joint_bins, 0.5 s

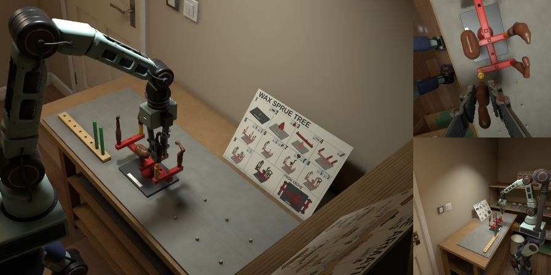R joints 5 9 5 117 -2 53 -98, 424 -11 234, 1 -2 -100, 99 16 0, 24. Torso joints 369. Base. Camera -68 -945 1164, 45 63 -63, 85 -53 8

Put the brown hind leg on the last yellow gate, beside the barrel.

126 129 130 132 128 121 132 0 128 128 128 128
